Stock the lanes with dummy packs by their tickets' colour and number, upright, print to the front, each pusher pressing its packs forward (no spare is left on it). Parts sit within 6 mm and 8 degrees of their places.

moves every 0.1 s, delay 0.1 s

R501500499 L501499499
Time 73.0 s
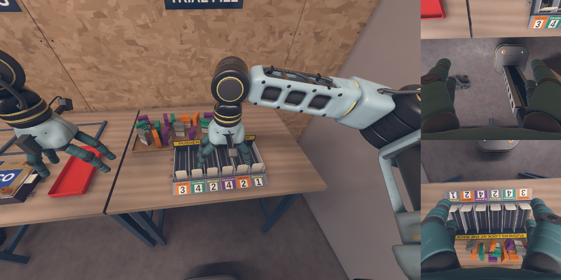C546 R511587318500600500400500492112t519434631i519566631m481566631r481434631e585541301 L424575305500600500600500508112t519566631i519434631m481434631r481566631e386516239 E495545

R501498499 L501498499
R501493499e500494500 L501493499e501493501
R501486499e500487500 L501487499e500487501
R501479499e500480500 L501479499e500479501
R501474498e500475500 L501473498e501475501
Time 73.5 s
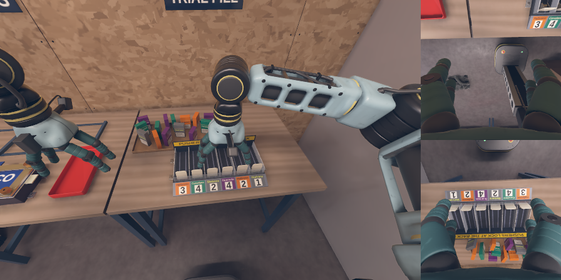C546 R511586318500600500400500492112t519434631i519566631m481566631r481434631e585540301 L424575305500600500600500508112t519566631i519434631m481434631r481566631e386515239 E495545

R501469498e499473500 L501469498e501472500
R501468499e499472500 L501468499e501472501
R501470499e499473500 L501470499e501472501
R501473499e499474500 L501472499e501473501
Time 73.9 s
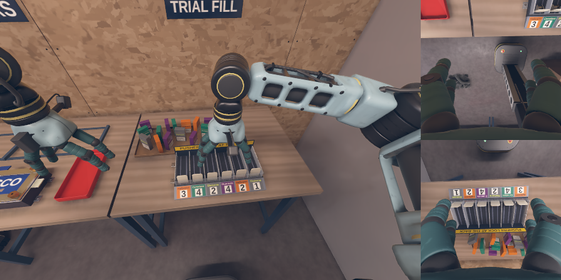C546 R511585318500600500400500492112t519434631i519566631m481566631r481434631e585539301 L424574305500600500600500508112t519566631i519434631m481434631r481566631e386514239 E495545

R501475499e500476500 L501475499e501474501
R501476499e500477500 L501476498e500475501
R501475499e500476500 L501475498e500474501
R501474499e500474500 L501474498e500473501
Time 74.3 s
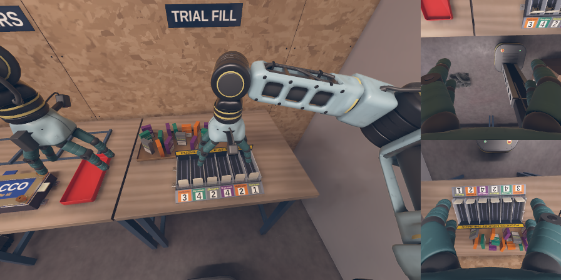C546 R511585318500600500400500492112t519434631i519566631m481566631r481434631e585539301 L424574305500600500600500508112t519566631i519434631m481434631r481566631e386514238 E495545

R501473499e500473500 L501473499e501472502
R501474498e500474500 L501473499e501473502
R501475498e500475500 L501474499e501474502
R501475499e500476500 L501474499e500475501
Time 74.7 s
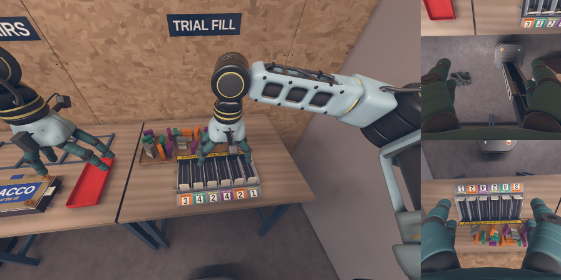C546 R511585318500600500400500492112t519434631i519566631m481566631r481434631e585539301 L424574305500600500600500508112t519566631i519434631m481434631r481566631e386514238 E495545

R501475499e499476500 L501475498e500474501
R501474499e499475500 L501474498e500473501
R501475498e500474500 L501475498e500473502
R501478499e500475500 L501478499e500474502
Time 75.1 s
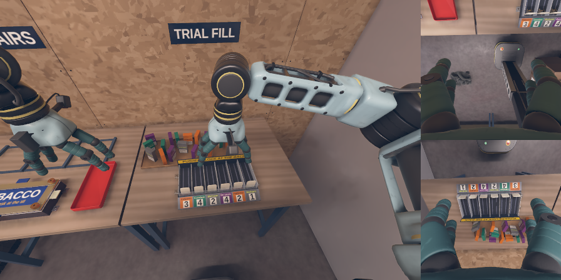C546 R511585318500600500400500492112t519434631i519566631m481566631r481434631e585541301 L424574305500600500600500508112t519566631i519434631m481434631r481566631e386515238 E495545

R501484499e500481500 L501484499e500479503
R501491499 L501491499
hold
hold
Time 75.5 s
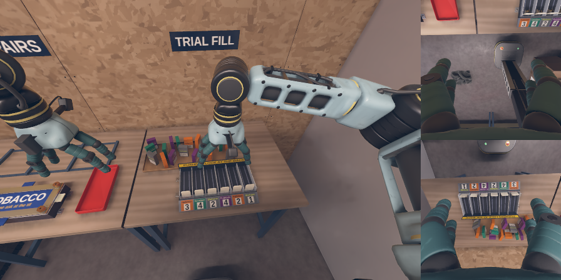C546 R511587318500600500400500492112t519434631i519566631m481566631r481434631e585541301 L424576305500600500600500508112t519566631i519434631m481434631r481566631e386516239 E495545

hold
B502499500
B507496499
B515492499
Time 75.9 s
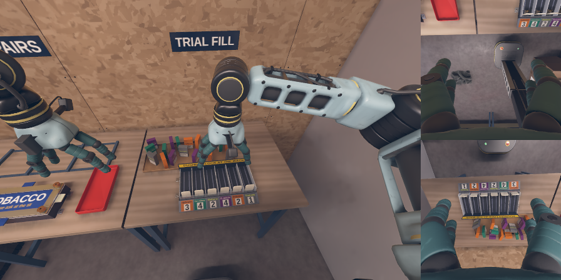C546 R511587318500600500400500492112t519434631i519566631m481566631r481434631e585541301 L424575305500600500600500508112t519566631i519434631m481434631r481566631e386516239 E495545

B523488498
B530484497
B537480496
B543477496
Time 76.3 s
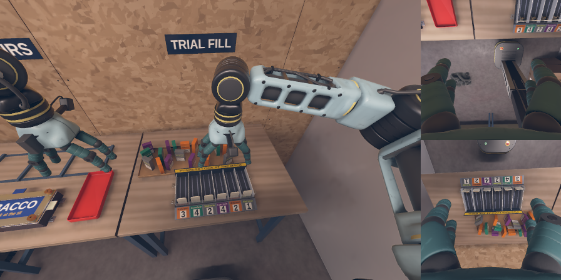C546 R511587319500600500400500492112t519434631i519566631m481566631r481434631e586541302 L425576306500600500600500508112t519566631i519434631m481434631r481566631e387515240 E495545

B549474495
B552472495
B555470494
B556470494
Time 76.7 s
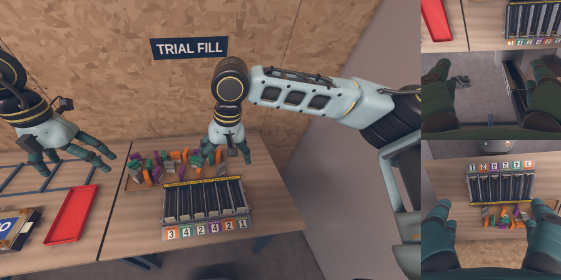C546 R511587319500600500400500492112t519434631i519566631m481566631r481434631e585541301 L424576305500600500600500508112t519566631i519434631m481434631r481566631e386515239 E495545

B557469494
B556470495
B555471495
B552473495
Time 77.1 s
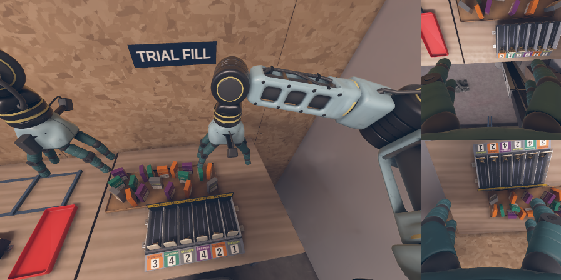C546 R511587318500600500400500492112t519434631i519566631m481566631r481434631e583541298 L424575305500600500600500508112t519566631i519434631m481434631r481566631e384516235 E495545

B547475495
B542477496
B536480496
B529484497
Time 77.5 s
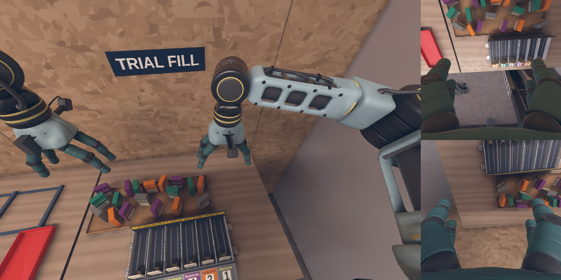C546 R511587318500600500400500492112t519434631i519566631m481566631r481434631e584541298 L424575304500600500600500508112t519566631i519434631m481434631r481566631e384516235 E495545

B521489498
B514493499
hold
hold
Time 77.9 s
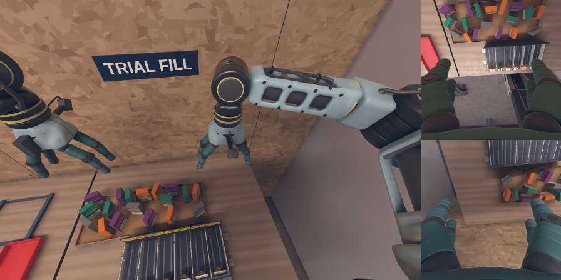C546 R511587317500600500400500492112t519434631i519566631m481566631r481434631e584541299 L424575304500600500600500508112t519566631i519434631m481434631r481566631e385516236 E495545

hold
hold
hold
hold
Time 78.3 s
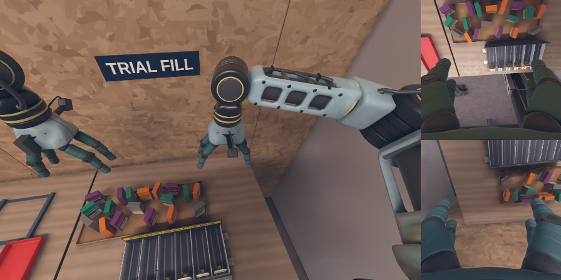C546 R511586318500600500400500492112t519434631i519566631m481566631r481434631e585541302 L424575305500600500600500508112t519566631i519434631m481434631r481566631e386516239 E495545

hold
hold
hold
hold
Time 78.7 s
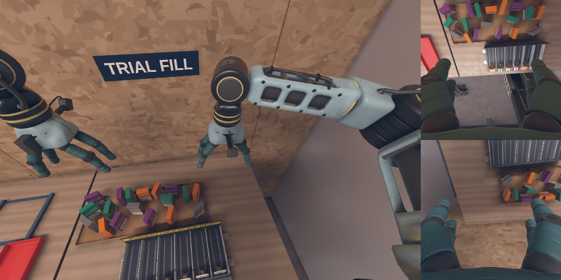C546 R511587318500600500400500492112t519434631i519566631m481566631r481434631e585541300 L424575305500600500600500508112t519566631i519434631m481434631r481566631e386515238 E495545

E508501
E531505
E560509
E581513
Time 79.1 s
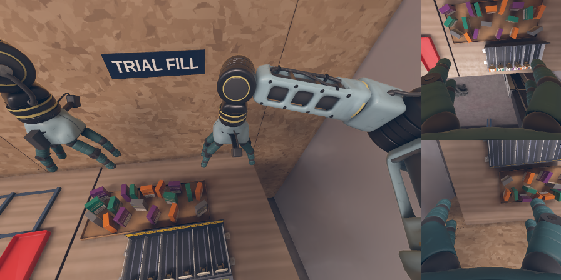C546 R516586318500600500400500498112t519434631i519566631m481566631r481434631e589541296 L429575309500600500600500502112t519566631i519434631m481434631r481566631e386515246 E498546

E580513
E558509
hold
hold
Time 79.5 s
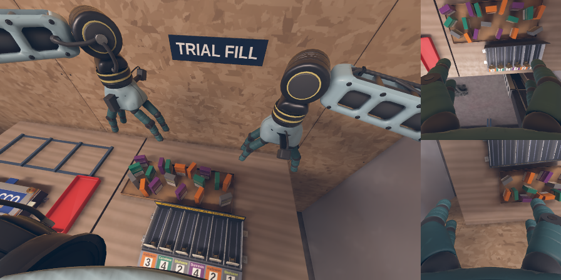C549 R542585309500600500404500529112t519434631i519566631m481566631r481434631e605540266 L457574328500600500596500471112t519566631i519434631m481434631r481566631e397514281 E516549

hold
R501500499
hold
hold
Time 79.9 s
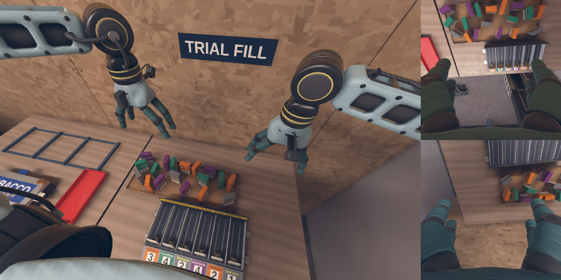C549 R544585309500600500405500530112t519434631i519566631m481566631r481434631e606540265 L458574329500600500595500470112t519566631i519434631m481434631r481566631e398514282 E517549

R508500498
R518499498
R536499498
R551499499
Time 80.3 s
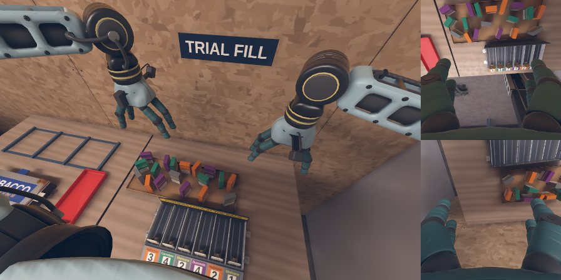C549 R549585309500600500405500530112t519434631i519566631m481566631r481434631e609541262 L459574329500600500595500470112t519566631i519434631m481434631r481566631e398514282 E517549

R562500499
R563500498
R552500498
R537500498e512499480
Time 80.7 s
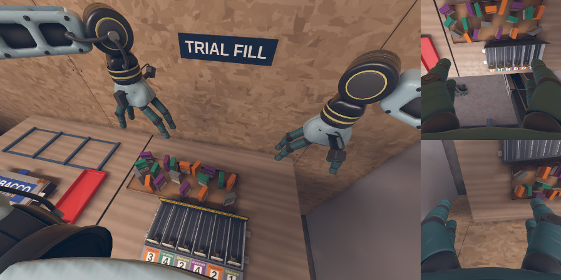C549 R568585309499600500405499530112t519434631i519566631m481566631r481434631e617543251 L458574329500600500595500470112t519566631i519434631m481434631r481566631e397514282 E517549

R519499499e505499491
R508499499e502498496
hold
R500500499
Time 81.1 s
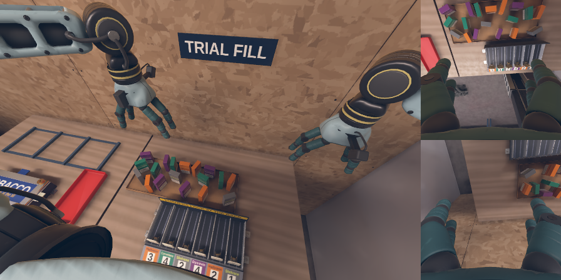C549 R574585309500600500405500530112t519434631i519566631m481566631r481434631e619543248 L458574329500600500595500470112t519566631i519434631m481434631r481566631e398514282 E517549

hold
hold
hold
hold
R499499498
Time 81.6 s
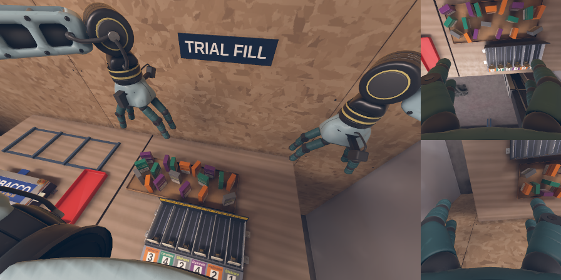C549 R574586309500600500405500530112t519434631i519566631m481566631r481434631e619543248 L458574329500600500595500470112t519566631i519434631m481434631r481566631e398514282 E517549

hold
R500499498
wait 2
L499500499500499500500
L495503500500496500500
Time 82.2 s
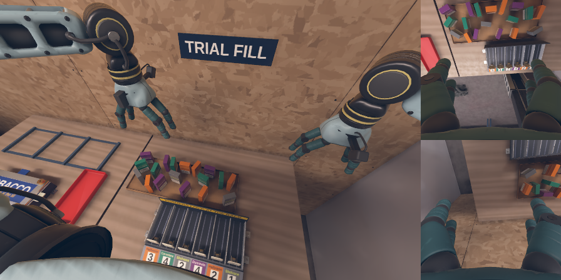C549 R574585309500600500405500530112t519434631i519566631m481566631r481434631e619543248 L458574329500600500595500470112t519566631i519434631m481434631r481566631e398514282 E517549

L487508501500490500500
L478515502499482501500
L469523501498474501500
R499499498 L461532500497467502500e483519491
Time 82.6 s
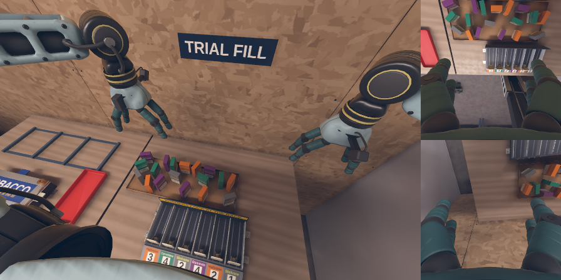C549 R574585309500600500405500530112t519434631i519566631m481566631r481434631e619543248 L452579330500600499599500487112t519566631i519434631m481434631r481566631e394518281 E517549

L458542496495461502500
L458552490494456503500
L463561483492454503500e480537490
L472568475490454504500e481544492
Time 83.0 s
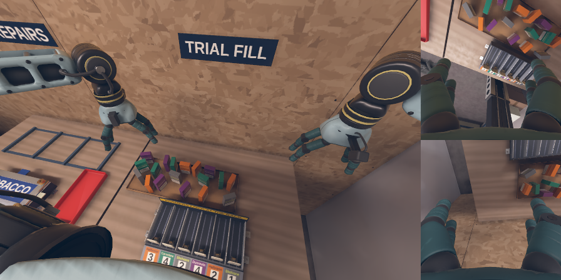C549 R574585309500600500405500530112t519434631i519566631m481566631r481434631e619543248 L439595328501600492594502535112t519566631i519434631m481434631r481566631e387528277 E517549

L484574467488455505500e484552497
L497576460487458507500e488554500
L510575455487462509500e493557506
L521570451487467510500
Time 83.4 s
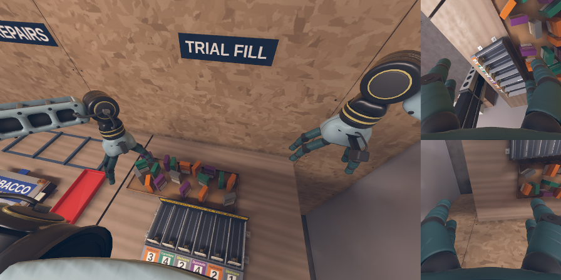C549 R574585309500600500405500530112t519434631i519566631m481566631r481434631e619543248 L436620316502597477564516575112t519566631i519434631m481434631r481566631e383544276 E517549

L529562450489472510500e504552513
L533554449490476511500e509547515
L534545452493481511500e513541517
L531537454494485511500e514534518
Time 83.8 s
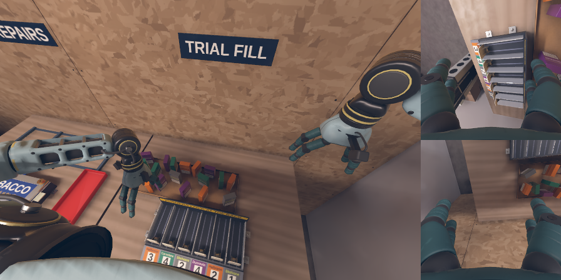C549 R574585309500600500405500530112t519434631i519566631m481566631r481434631e619543248 L445640300499594466536532587112t519566631i519434631m481434631r481566631e385561281 E517549

L526529459496489510500e515527517
L520522466498492508500e514520515
L515516473499495507500e512515513
L510510480500496505500e509510509
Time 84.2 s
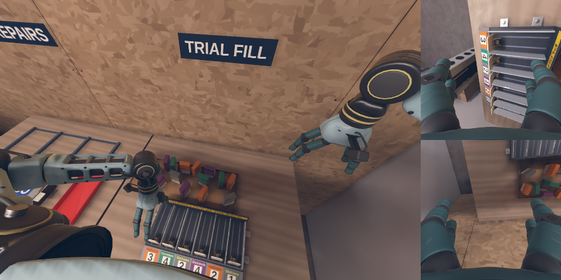C549 R574585309500600500405500530112t519434631i519566631m481566631r481434631e619543248 L453649288493592462523538589112t519566631i519434631m481434631r481566631e390569286 E517549

L506505488
L502502494
hold
hold
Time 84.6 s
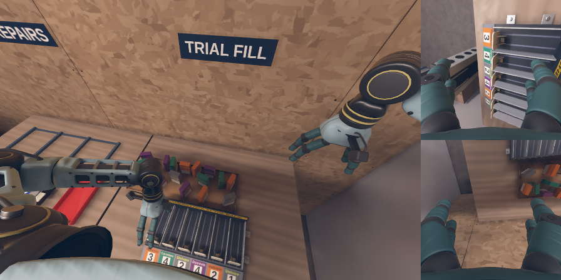C549 R574585309500600500405500530112t519434631i519566631m481566631r481434631e619543248 L454651285491592462520539590112t519566631i519434631m481434631r481566631e391571287 E517549

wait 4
L500499498
hold
hold
hold
L498503491
